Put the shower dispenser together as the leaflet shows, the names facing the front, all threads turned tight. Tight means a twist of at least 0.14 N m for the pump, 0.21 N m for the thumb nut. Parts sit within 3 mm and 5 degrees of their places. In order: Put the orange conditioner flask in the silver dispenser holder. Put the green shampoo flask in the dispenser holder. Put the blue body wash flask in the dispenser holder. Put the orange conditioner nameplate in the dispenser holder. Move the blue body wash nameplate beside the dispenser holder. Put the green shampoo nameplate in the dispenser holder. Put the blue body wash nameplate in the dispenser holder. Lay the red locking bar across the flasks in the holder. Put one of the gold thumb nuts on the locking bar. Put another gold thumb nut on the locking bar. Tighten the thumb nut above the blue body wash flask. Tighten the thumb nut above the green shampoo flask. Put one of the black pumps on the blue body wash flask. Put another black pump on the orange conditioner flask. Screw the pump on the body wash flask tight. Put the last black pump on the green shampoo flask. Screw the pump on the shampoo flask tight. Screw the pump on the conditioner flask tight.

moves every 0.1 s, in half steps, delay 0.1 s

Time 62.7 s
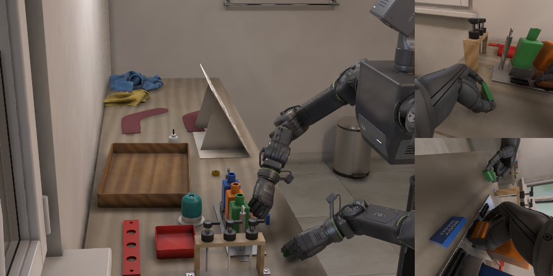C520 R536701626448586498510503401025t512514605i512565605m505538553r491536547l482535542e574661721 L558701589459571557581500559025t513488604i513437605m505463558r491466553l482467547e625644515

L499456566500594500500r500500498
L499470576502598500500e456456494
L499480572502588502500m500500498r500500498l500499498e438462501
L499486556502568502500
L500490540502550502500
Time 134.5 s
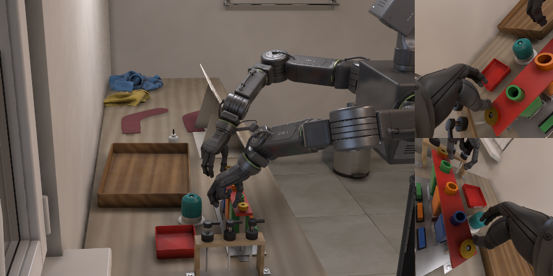C520 R509674649500600500431500427035t517518604i520565605m505565605r492534556l482533550e560613732 L516674596500600500600500494034t506481604i520434605m505434605r492466556l483467550e579600537

R554500512500492500500t497493501 L540500468t505510501
R550498504502460500500t499494501 L518500454t501512501
R538496506502430500500t501496501 L496502448t497513501
R522496506500434500500t503500500e504492506 L472502460t495510501
R508496502498456500500 L456502478t493503500
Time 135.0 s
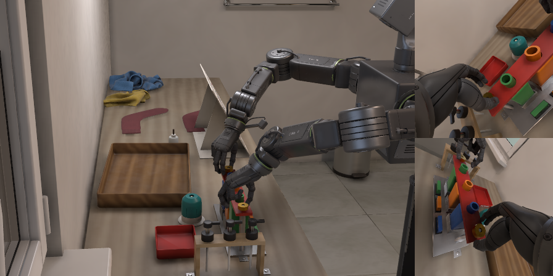C520 R518674655500600501444501417042t509511604i520565605m505565605r492534556l482533550e565613738 L523673593500600500600500494043t522490604i520434605m505434605r492466556l483467550e583599532

Rt502502500 L454502504t493495500
L462500526t493488500
L482500544t498485500
L506498550t504485500
L532498540t508489500e490496512
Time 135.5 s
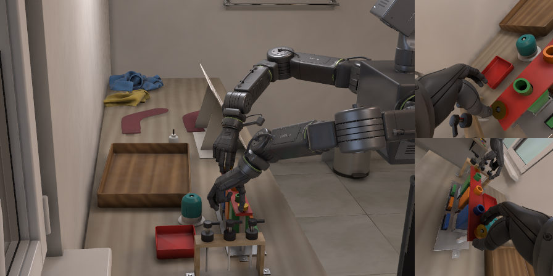C520 R518674655500600500461500408040t512513604i520565605m505565605r492534556l482533550e565612738 L515674593500600500600500494045t503492603i520434605m505434605r492466556l483467550e580600535

L548498520
L548500490t507502501
L538500466t506507502
L516502454t503511502
L496502450t497514502
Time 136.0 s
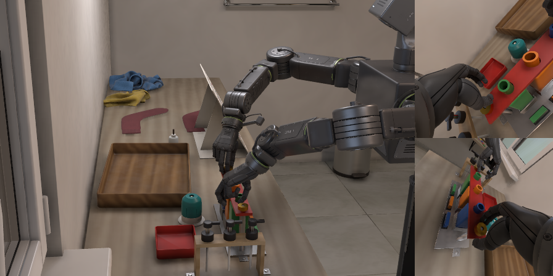C520 R519674656500600500461500408040t512513604i520565605m505565605r492534556l482533550e565612739 L522673597500600500600500494028t518475602i520434605m505434605r492466556l483467550e581599534

L474502460t495513502
L460502474t490509501
L456502498t488499501e478500524
L460502522t487489501e470498534
L476500536t487481501e470496536
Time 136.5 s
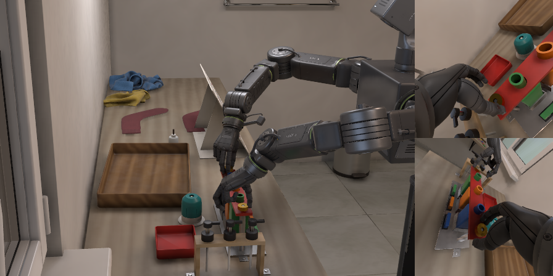C520 R519674655499600500461500408040t512513604i520565605m505565605r492534556l482533551e565612738 L519674591501600500600499495059t524506603i520434605m505434605r492466556l483467550e582600533

L494502542t489474501
L514502530t489469500
L534502510t489470498
L542498484t490480496
L540496466
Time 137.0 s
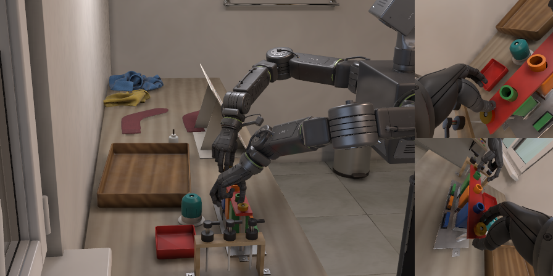C520 R518674656500600500461500408040t512513604i520565605m505565605r492534556l482533550e565612738 L518674598501600500600499495037t512484604i520434605m505434605r492466556l483467550e578599537

L528496466t492497499
R504498498 Lt490507501
Lt487517504
L508500486t486523505
Lt487529506
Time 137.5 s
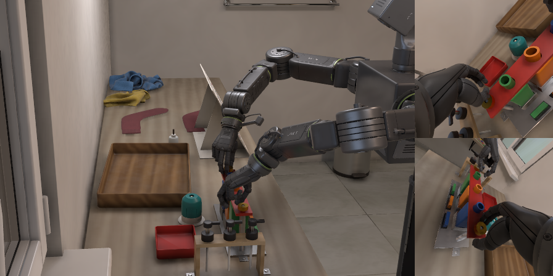C520 R518674656500600500461500408040t512513604i520565605m505565605r492534556l482533550e565612739 L522674595500600500600500495014t515460597i520434605m505434605r492466556l483467550e582599533

Lt489535506
Lt489540505
R506496496 Lt489545504
R508494494 Lt490548503
R510494492 Lt490550501
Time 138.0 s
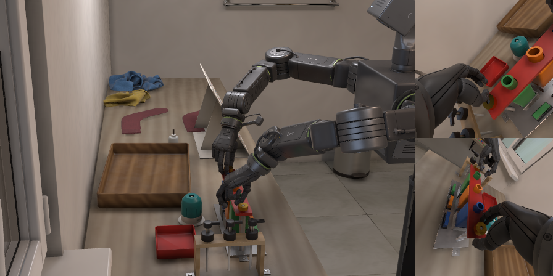C520 R518674656500600500461500408040t512513604i520565605m505565605r492534556l482533550e565612739 L521673595499600500600501495016t513463598i520434605m505434605r492466556l483467550e582599533

Lt490549501
R510494494 Lt491548501
hold
Lt493545501
Lt494546501
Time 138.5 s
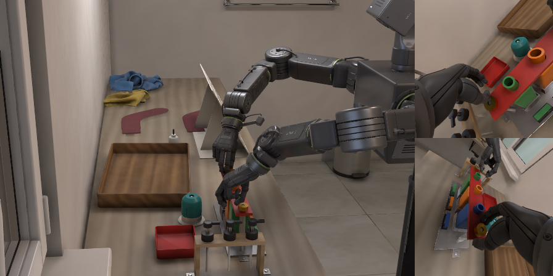C520 R519674655500600500461500408040t512513604i520565605m505565605r492534556l482533550e565612739 L521673594499600500600501495018t513465601i520434605m505434605r492466556l483467550e582599532

R506496496500502500500 L520506492t494547500
R504496494500520500500 L520492494t495544502
R502498494500540500500 L520476494t495544502
R502498492500554502500 L518466494t496543502e508478498
R498498490500556502500 L508466494t498529497e506478500
R494500476500542500500 L496472498t502493500e502480504
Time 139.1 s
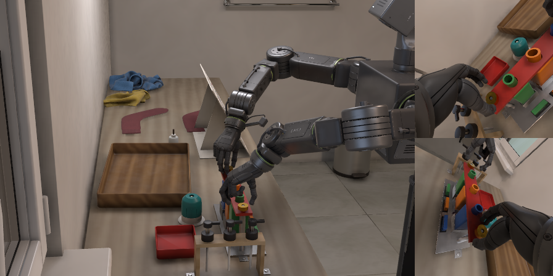C520 R519673654500600500447500415040t512513604i520565605m505565605r492534556l482533550e565612738 L524670593500600500600500495053t510500604i520434605m505434605r492466556l483467550e584597531

R496502462 Lt502483502
R490500452500510500500 L500492502t502482502
R482498454t501501500
R466498470
R456498490t499505500
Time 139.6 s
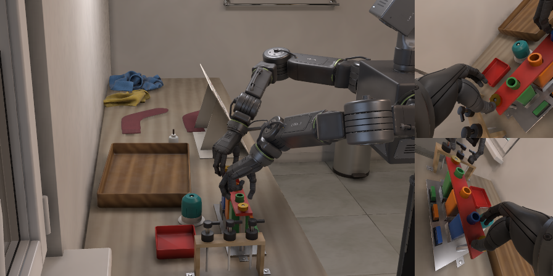C520 R517674648500600500432500427043t514509605i520565605m505565605r492534556l482533551e561612733 L523666594500600500600500495042t512489605i520434605m505434605r492466556l483467550e584595532

R458500516
R468500536t495503500
R492500548e516496526
R516500550t493497500e524496538
R540500534t494494500e524496534
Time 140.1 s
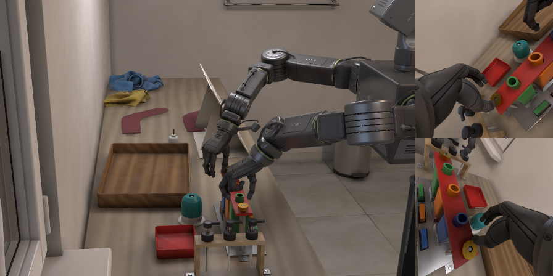C520 R510673649500600500432500427033t515520604i520565605m505565605r492534556l482533551e560612732 L523666593500600500600500495040t512487605i520434605m505434605r492466556l483467550e584595532

R552502512t497490500e516500524
R550500486t501488501e502502504
R538500466t504490501e488502484
R514500454t507496501
R490500454t509501500
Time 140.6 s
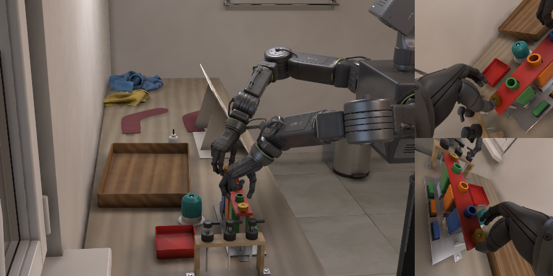C520 R517674652499600500432500427045t504508604i520565605m505565605r492534556l482533551e563612736 L523666594500600500600500494040t512487605i520434605m505434605r492466556l483467550e584595532

R468500470t509505500
R456500490t505508500
R458498516t501509500
R468498536t498507500
R492498548t495505500
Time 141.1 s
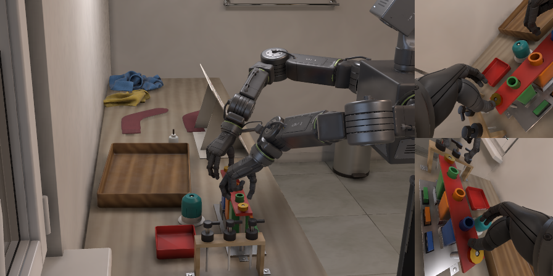C520 R512674646500600500432500427043t522510604i520565605m505565605r492534556l482533551e559612730 L523666593500600500600500495040t512487605i520434605m505434605r492466556l483467550e584595532

R516500550t494500501
R540502534t492494501
R552504518500496500500t490488502
R552504514502464498500t489479503
R548502520502430498500t491471504
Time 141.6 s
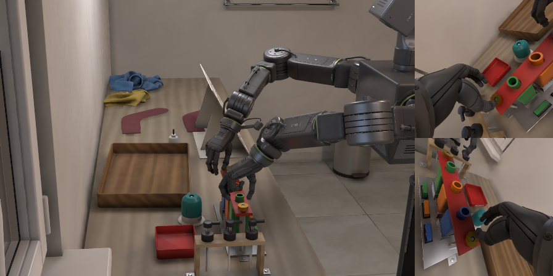C520 R513673652499600500432499427018t516535600i520565605m505565605r492534556l482533551e562612735 L523667593500600500600500495040t512487605i520434605m505434605r492466556l483467550e584595532

R536498522500430500500t495464505e512494514 Le498500502
Rt498457506e508496510
R520494520498480500500t501454508
Rt502447506
Rt506441504
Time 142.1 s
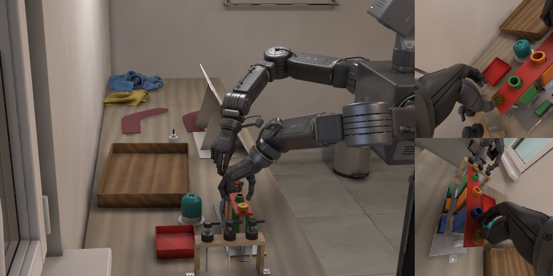C520 R517674652499600500460500408011t505542596i520565605m505565605r492534556l482533551e564611737 L523667592500600500600500495040t512487605i520434605m505434605r492466556l483467550e585594532

Rt507440503
Rt511440502
Rt515441501
Rt517443501
Rt520444502 L508494510
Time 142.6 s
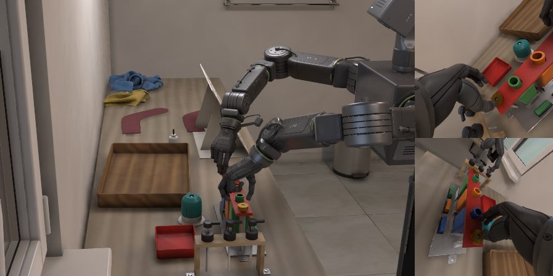C520 R517673652499600499462499408012t504540599i520565605m505565605r492534556l482533551e564611737 L523667592500600500600500495040t512487605i520434605m505434605r492466556l483467550e584594532

Rt522445501 L510492512
Rt523446501 L512492514
Rt523447501 L512492514
Rt523448501
hold
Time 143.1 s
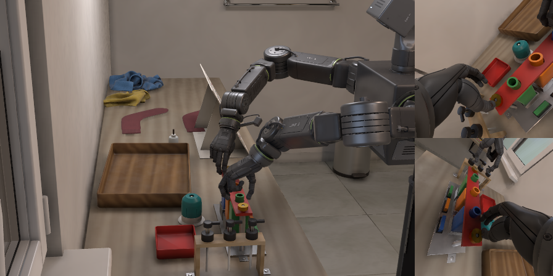C520 R516673652499600499462499408012t507541599i520565605m505565605r492534556l482533551e564611737 L523667593500600500600500495040t512487605i520434605m505434605r492466556l483467550e584594532

Rt521449502
L508494506
Rt520449502
hold
Rt519449503
hold
Rt518449503
hold
Rt517449503
hold
hold
Rt517449503
Rt516449503
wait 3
Rt515449504
hold
R522490520t514449504 L512502506
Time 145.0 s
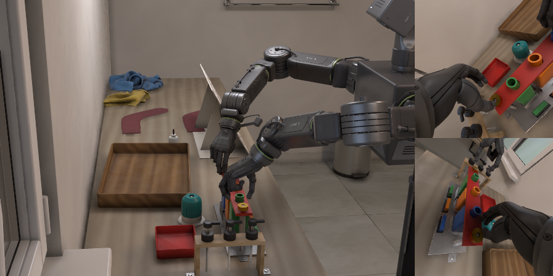C520 R517673652499600500461499408011t506542598i520565605m505565605r492534556l482533551e564611737 L523666594500600500600500495040t512487605i520434605m505434605r492466556l483467550e584594532

R522474520t513449504 L516518506
R522460520t512449504 L520530506
R522454518 L518538506
R506464506t505488499 L500536494
R494480496t499511501 L474528474
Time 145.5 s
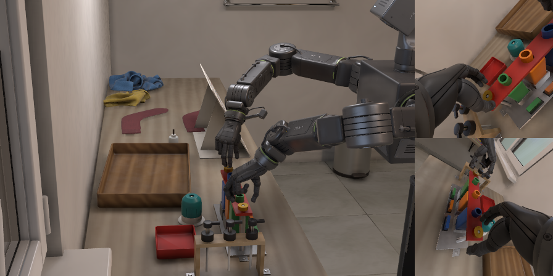C520 R521667656499600500460499408058t516495603i520565605m505565605r492534556l482533551e566609740 L527670596500600500600500494040t512487605i520434605m505434605r492466556l483467550e583597532

R494492494t498516501 L458516466
Rt498513500 L452504476
Rt497507500 L454498498e480498522
L458498524t500491500e468496536
L472498542t503488500
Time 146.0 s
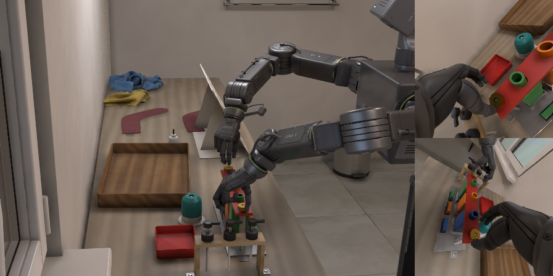C520 R520666655500600500461500408041t513512605i520565605m505565605r492534556l482533551e565608739 L519674591500600500600500494049t508496604i520434605m505434605r492466556l483467550e583599532

Rt500501500 L494498554t508486500
L520498550t511489500
L546498536t514495501
L552496506t509500500
L546498476t502505501
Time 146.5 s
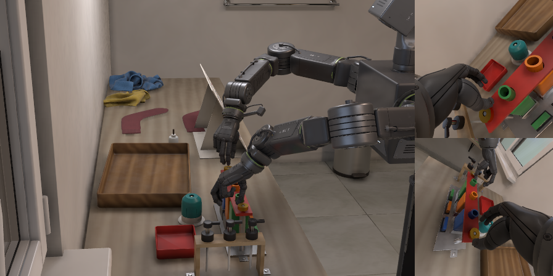C520 R519666655500600500461500408040t513513605i520565605m505565605r492534556l482533551e565608739 L519674599500600500600500494034t514480604i520434605m505434605r492466556l483467550e578599537

L526500458t498506501
L502500450t496505500e524496476
L480498458t496503500
L462498474t495499500
L454498494
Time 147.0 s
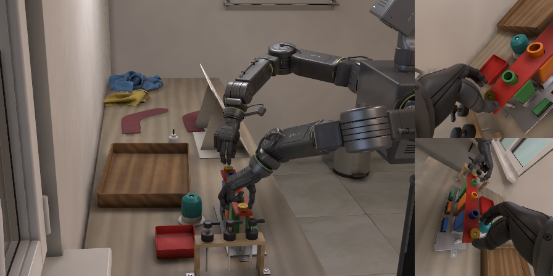C520 R519666655500600500461500408040t513513605i520565605m505565605r492534556l482533551e565608739 L522674592500600500600500495047t519494605i520434605m505434605r492466556l483467550e583599532

L454498516t492489500
L468498530t492482500
L484498542t492474500
L506500538t492470499
L526500524t491467497e498494504
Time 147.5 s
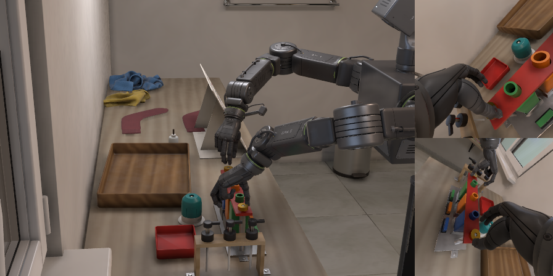C520 R520666655500600500461500408040t513513605i520565605m505565605r492534556l482533551e565609739 L518673597500600500600500495053t517500605i520434605m505434605r492466556l483467550e579599537

L544498502t492478495
L548494476t500501500
L542494468t503511503
L536496472t501519504
L528500480t495521503
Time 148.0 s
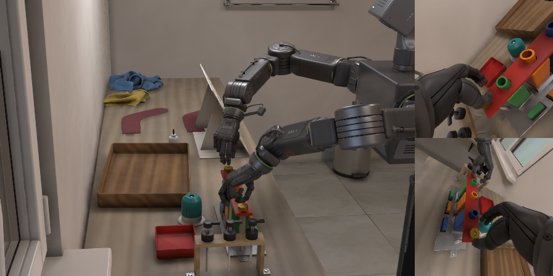C520 R519666655500600500461500408040t513513605i520565605m505565605r492534556l482533551e566609739 L523673597500600500600500494024t517471601i520434605m505434605r492466556l483467550e581598534

L518502488t493517501
Lt498504500
L504498500t500497500
hold
hold
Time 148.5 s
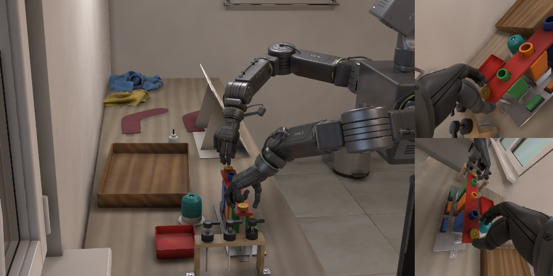C520 R519666655500600500461500408040t513513605i520565605m505565605r492534556l482533551e565609739 L527673594500600500600500495043t512489604i520434605m505434605r492466556l483467550e584599532

Lt500498500
hold
L502500498
R500500502 L500502494
L498502492
R498500502 L498502492
hold
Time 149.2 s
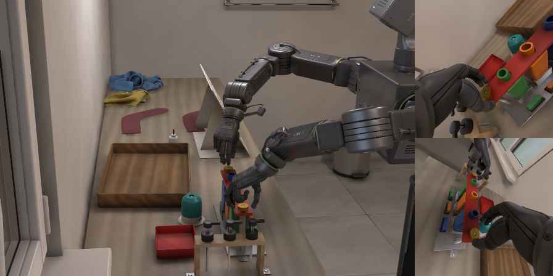C520 R519666655500600500461500408040t513513605i520565605m505565605r492534556l482533551e566609739 L526674594500600500600500495040t512487604i520434605m505434605r492466556l483467550e584599531

hold
L502500498
hold
hold
R504512500500480500500t500501500i500499500m500499500 L502498500t500495500i500506500m500505500
R502526500500462500500 Lt500489500i500511500m500511500
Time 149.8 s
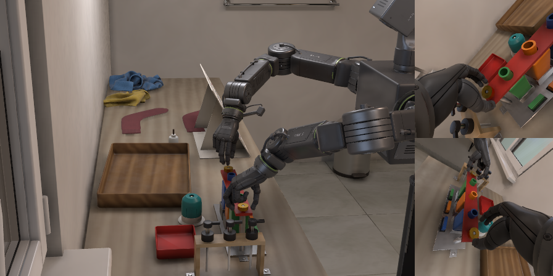C520 R519666655500600500461500408040t513513605i520565605m505565605r492534556l482533551e565609739 L526674593500600500600500495040t512487604i520434605m505434605r492466556l483467550e584599531

R502540500500462500500 Lt500489500i500512500m500512500
R502542500e490522488 Lt500490500i500505500
R502532500 Lt500502500i500503500m500505500
Lt501493498i499504499m500502499r500500499
Lt503478493i498511497m499508496r500500498l500500498
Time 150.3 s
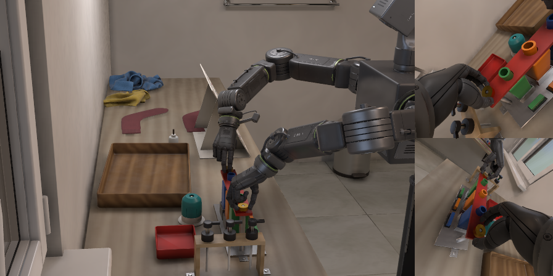C520 R519673655500600500478500402038t513514605i520565605m505565605r492534556l482533551e564613737 L526674593500600500600500495022t512480605i520445606m506446606r492466556l483467550e584599531

L502500500500506500500t504466485i497517493m499514492r500500497
L502500500500542500500t505465484i498518493m499515493l500500498
L502500500500580500500t505465483i498520492m499516492r500500498l501500498e528504474
L504500500500604500500m500515493r500500498e530508472
L504500500502608500500r500500498l501500498
